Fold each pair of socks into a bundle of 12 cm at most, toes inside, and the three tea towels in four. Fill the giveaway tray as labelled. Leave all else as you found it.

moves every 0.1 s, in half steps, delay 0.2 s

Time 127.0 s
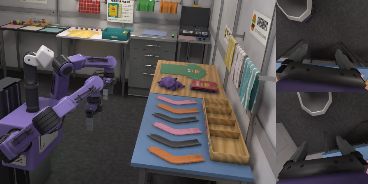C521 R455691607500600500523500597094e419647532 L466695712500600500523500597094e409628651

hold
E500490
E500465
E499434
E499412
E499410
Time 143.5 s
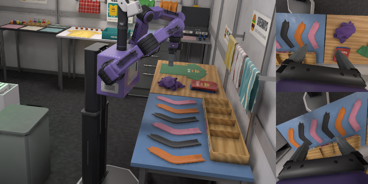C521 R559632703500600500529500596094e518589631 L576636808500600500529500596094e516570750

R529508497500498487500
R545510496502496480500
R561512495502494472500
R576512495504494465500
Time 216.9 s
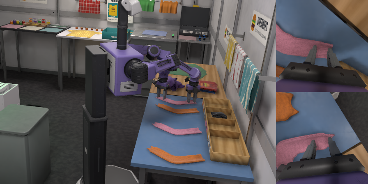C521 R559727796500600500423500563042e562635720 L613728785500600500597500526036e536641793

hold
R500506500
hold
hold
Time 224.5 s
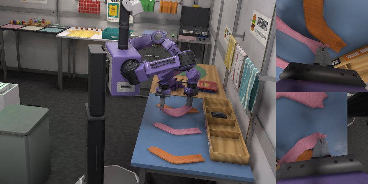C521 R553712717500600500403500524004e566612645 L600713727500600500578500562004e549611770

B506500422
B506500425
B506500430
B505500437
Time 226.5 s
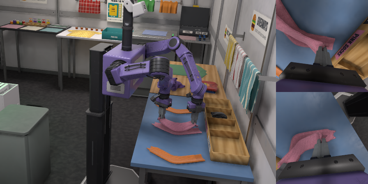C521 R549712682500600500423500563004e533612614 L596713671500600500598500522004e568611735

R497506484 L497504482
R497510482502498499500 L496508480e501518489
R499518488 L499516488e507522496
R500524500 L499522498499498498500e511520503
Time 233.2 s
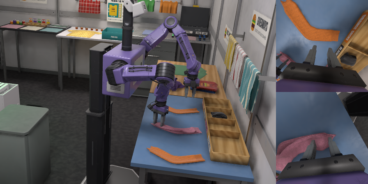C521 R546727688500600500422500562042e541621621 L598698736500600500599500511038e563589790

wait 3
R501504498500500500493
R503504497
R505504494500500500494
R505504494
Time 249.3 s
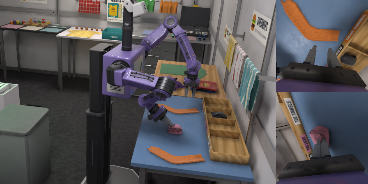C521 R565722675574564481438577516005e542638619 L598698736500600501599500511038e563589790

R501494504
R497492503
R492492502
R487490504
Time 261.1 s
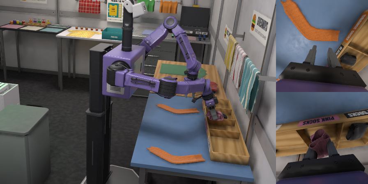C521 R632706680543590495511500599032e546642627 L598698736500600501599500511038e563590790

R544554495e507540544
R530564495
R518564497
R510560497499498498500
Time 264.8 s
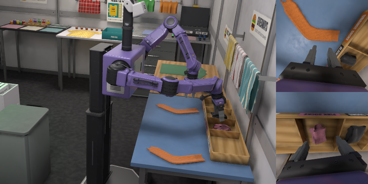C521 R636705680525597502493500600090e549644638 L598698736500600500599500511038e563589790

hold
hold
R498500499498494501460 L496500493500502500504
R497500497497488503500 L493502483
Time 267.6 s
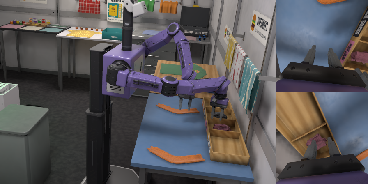C521 R628702669500600500408500539038e550645640 L584701692500600500600500491042e567594755

R497500488500468500500 L484502453498506499500e500516471
R497500488500468500500 L483504455499506498500
R495500489500468500500 L485504454500506500500
R495500489500468500500 L483504455500506500500
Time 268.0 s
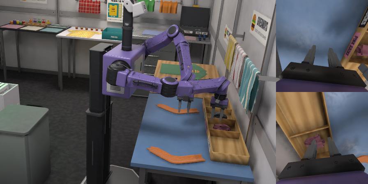C521 R628703667500600500402500519038e549645638 L581702684500600500599500487042e566597749

R495500489500466500500e497508488 L484504453498506501500
R497500490500466500500e495510491 L485502454500506500500
R497500488500468500500e495510489 L485502454500506500500
R497500488500468500500 L483502455500506500500
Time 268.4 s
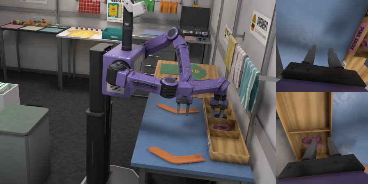C521 R627703665500600500400500496038e548647635 L578703674500600500599500483042e565600742

R497500488500468500500 L485504454498506499500
R495500489498466501500 L485504454498506499500
R495500489498468501500 L486502460
R497500490500470500500 L491500476500504500500
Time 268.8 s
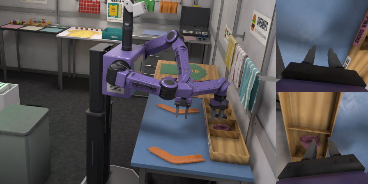C521 R626703663500600500403500476038e548647633 L576703666500600500598500480042e563604736

R498500492500478500500
hold
hold
hold
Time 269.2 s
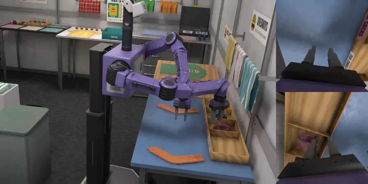C521 R626703661500600500408500460038e547647632 L574703662500600500597500477042e563605733

L500500500
hold
Re502490499
R501500502e504476501
Re501466498
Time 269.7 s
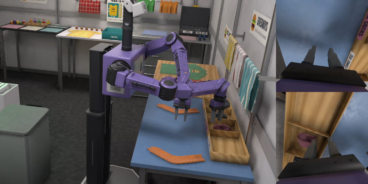C521 R626703661500600499409500459038e547647632 L574703662500600500597500477042e563605733

Re504460501
Re502460499
Re502466501
hold
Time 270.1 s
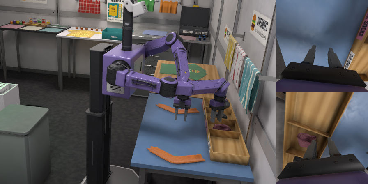C521 R626703662500600499409500459038e548640632 L574703662500600500597500477042e563605733

R500498500
hold
hold
B500500497
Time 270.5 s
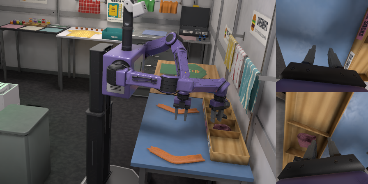C521 R626703662500600499409500459038e548638632 L574703662500600500597500477042e563605733

B501500487
B502500471
R499500496 B504500454
R497500492 L498500494 B505500441
B506500433
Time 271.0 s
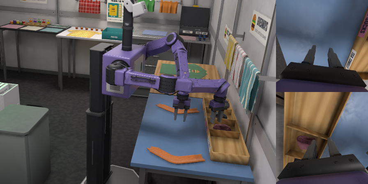C521 R623703654500600499407500464038e542638627 L572703657500600500596500472042e564605727

B506500429
L498500501 B506500429
B505500432
B505500440
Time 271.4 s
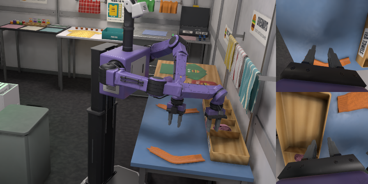C521 R612703628500600499402500481038e529638617 L561704641500600500590500456042e566605713

B504500452
B503500467
R503500503 B501500484
R504500507 L504498505
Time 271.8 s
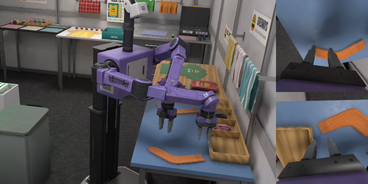C521 R594703604500600500400500500038e510638609 L547704626500600500580500440042e565605695

hold
hold
hold
hold
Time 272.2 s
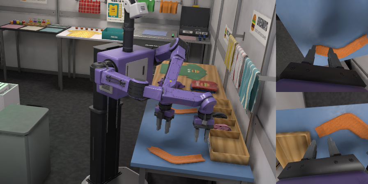C521 R592703603500600499400500501038e509638609 L546703625500600500579500439042e565605694

hold
R500498500
hold
hold
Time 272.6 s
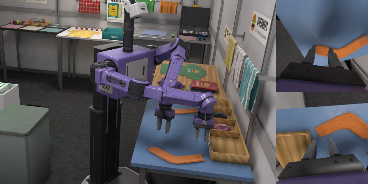C521 R592703603500600499400500501038e509638609 L546703625500600500579500439042e565605694

hold
R499508498500498500497 L497508497498500501500
R499518498500496500500 L492516494497502503500e509518495
R497532497500492500500 L488530489495502504500e516532491
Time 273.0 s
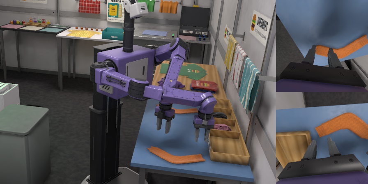C521 R593703603500600499400500501035e509638609 L546704625500600500579500439042e565605694

R497540497500488500500 L484538485494504505500e515536490
R496546495500486500500 L483544483494504505500e509538486
R496546495500488500500 L481544482492504507500e509542486
R495548494500488500500 L480544483492504507500e514546488
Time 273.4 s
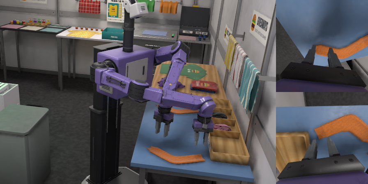C521 R592708602500600499400500496035e509641609 L544709623498600497578500437042e567610693

R496548495500488500500 L480544483492504507500e509544489
R496548495500486500500 L483546483492504507500e505544488
R496546495502486499500 L481546485492504507500e504544489
R495542494502488499500 L483542483494504505500e509546495
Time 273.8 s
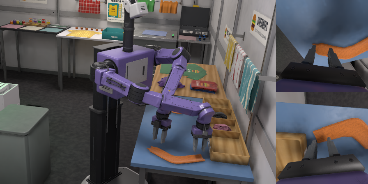C521 R591718601500600500401499487035e510646610 L540718619493600493576500435042e569619690

R496538495500490500500 L483536486493502504500e508544493
R497530497500492500500 L490528488494502502500e505532496
R499522498 L492520494
hold
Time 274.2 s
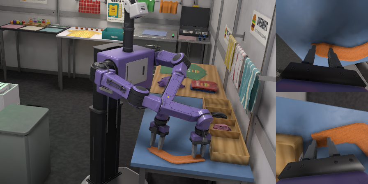C521 R591725600500600500402500481035e510649610 L537724617491599490575500434042e570626689

L497504500498500501500
hold
R500500500 L500500500
hold
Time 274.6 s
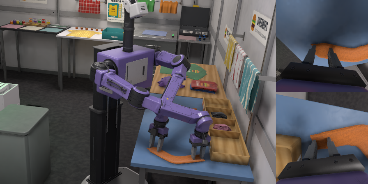C521 R591727600500600500402500479035e510651611 L537726616490599488575500433042e570628689

hold
R500502500 L500502500
R500504500 L500504500
R500506500 L499506498
R500508500 L499506498
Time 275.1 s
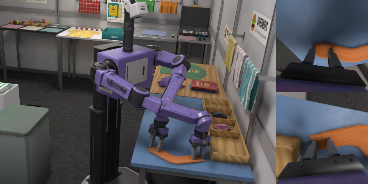C521 R591727600500600500402500479035e510651611 L537727616489599488575500433042e570629689

R500508500 L499506498
R500508500 L500508500
R500508500
hold
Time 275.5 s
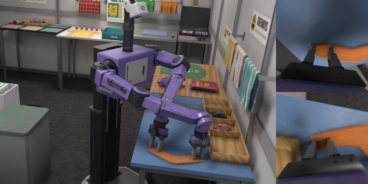C521 R591727600500600500402500479035e510651612 L536727616490599488575500434042e570629688

L500506500
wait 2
R497506500500498500494 L502506499500500500493
L503506497
R494506500500500500494 L505506496501500502494
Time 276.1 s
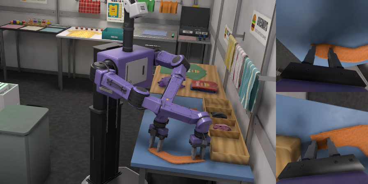C521 R591727600500600500402500479030e510651611 L537727616490599488575499434035e570629688

R493506498 L506506495
R493508498501500502497 L506508495500500500494
R495508497 L508506493500500500500
R495506497501500502495 L508506493500500500495
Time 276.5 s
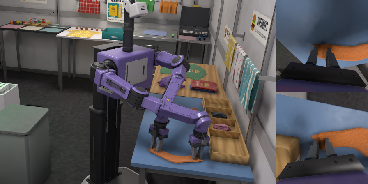C521 R590727600501600500402501479022e509651610 L537727615490599488575500434023e570630688

R493508495 L508508493
R492508497500500500495 L508508493500500500494
R492508497 L508506493
R492508497500500500494 L508506493500500500494
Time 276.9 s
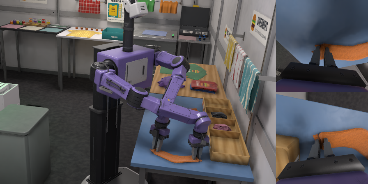C521 R589727600501600500402501479012e508651609 L538727614490599488575500434012e570630688

R490508495500500503494 L511506491501500502494
R490508495 L509508492
R492508497
L503506497
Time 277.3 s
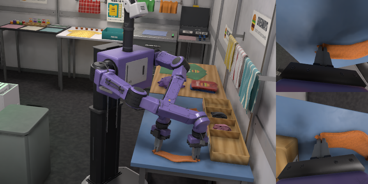C521 R587727600500600500402500479004e507650608 L540727613489599488575500434004e570631688

hold
hold
hold
hold
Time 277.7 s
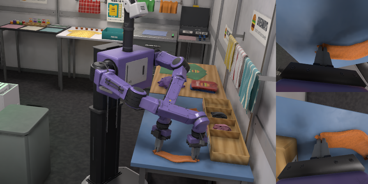C521 R587727600500600500402500479004e507650607 L540727613489599488575500434004e570632688

R499498498 L500496500
R497488500 L501482504
R497474500 L501462507500500497500
R498460504 L502448514500502497500
R497452508 L503450524502508496500
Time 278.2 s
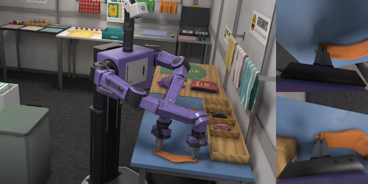C521 R587726600500600500402500479004e506649606 L540725613490599489575500434004e570629689

R496454511500502500500 L507460536505516496500
R496468514500510500500 L512474545503524495500
R498480513501518502500 L516482549503528495500
R498488515501522502500e497496497 L517488557503530495500e535476531
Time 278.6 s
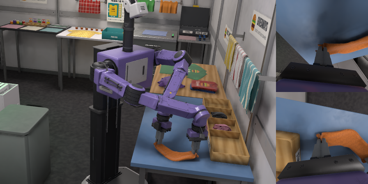C521 R586718601500600500402500481004e504644604 L541717619492599491569499428004e573621692

R499490520500524500500 L518492561505530496500e537482534
R500492524500524500500 L521494564503530495500e537482534
R501492526500524500500 L522494565503528495500
R501492528500524500500 L524494564503524495500
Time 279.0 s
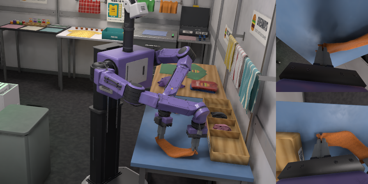C521 R586716605500600500400500495004e504643604 L544715629493600493554498416004e579617698

R501494531500524500500 L523496563503522497500
R499494533500526500500 L523498563503520497500
R500494534501524502500 L523498563503520497500
R502494538500524500500 L524498564503520497500e527484540
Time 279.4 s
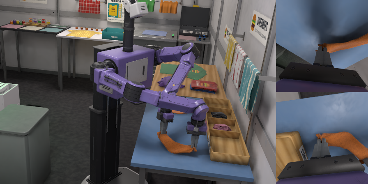C521 R586715610500600500401500510004e505640604 L548714641495600495542498409004e585612705

R501496541500524500500 L524498564503520497500e528488542
R501496544500524500500 L524498564503518497500e527488543
R502496546500524500500 L523498563502518496500e525488541
R504496547500524500500 L524498561502516496500
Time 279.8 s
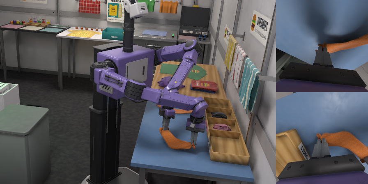C521 R586714617500600500403500525004e506638605 L553714652496600497530498405004e590610712

R502498548500524500500 L523500563502516496500
R502498548501524502500 L524500564503516497500
R504498550501522502500e512496514 L524500561503516497500
R504498550500520500500 L525500563503514497500
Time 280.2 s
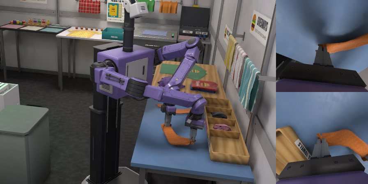C521 R586714624500600500407500538004e507637607 L556713662498600498522498402004e593608718

R504498547500520500500 L524500561503514497500
R504498544500518500500 L523498557503512497500
R502498538500516500500 L519500550502512499500
R501500531502512499500 L516500539502510499500e515500535
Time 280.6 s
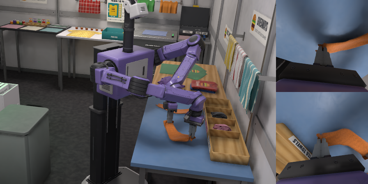C521 R587713634499600500414499551004e510635610 L561713674499600499512499401004e597605730

R501500523502508499500 L511500528e511502525
L507500515e506502513
hold
hold
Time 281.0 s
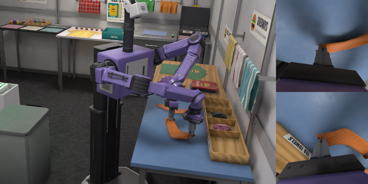C521 R587713638500600500417500555004e511634611 L563713680500600499507499400004e598605734

hold
hold
B500500504
B499500513
B498500526
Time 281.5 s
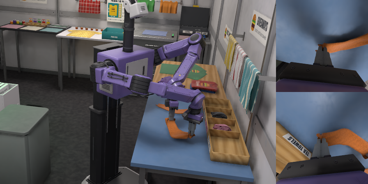C521 R588713639500600501417500555004e512634611 L564713680500600500508500400004e599605735

R501500504 L500500503 B498500537
B497500548
L501500504 B496500556
R501500502 B496500564
